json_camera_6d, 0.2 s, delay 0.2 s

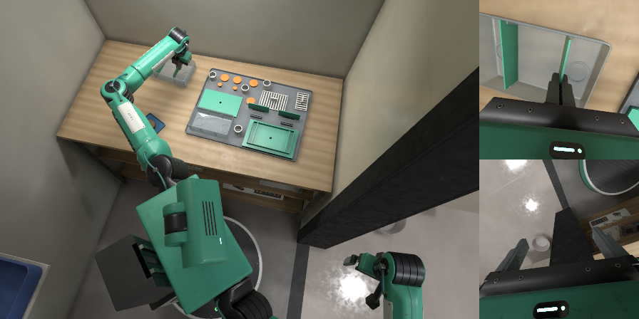R 375 333 855, 1 39 92, -90 -40 18, 110. L -304 -466 1445, -19 28 94, 92 39 7, 2. Base. Camera 2014, -1 -39 -92
{"right": {"position": [0.375, 0.333, 0.855], "rotation": [-0.443, 0.827, -0.346, -0.896, -0.404, 0.182], "gripper": 0.110}, "left": {"position": [-0.304, -0.466, 1.445], "rotation": [0.352, -0.875, 0.332, 0.916, 0.395, 0.069], "gripper": 0.002}, "base": [0.000, 0.000, 0.000]}

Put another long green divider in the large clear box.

{"right": {"position": [0.375, 0.333, 0.855], "rotation": [-0.443, 0.827, -0.346, -0.896, -0.404, 0.181], "gripper": 0.110}, "left": {"position": [-0.301, -0.464, 1.447], "rotation": [0.337, -0.881, 0.332, 0.923, 0.378, 0.068], "gripper": 0.000}, "base": [0.000, 0.000, 0.000]}
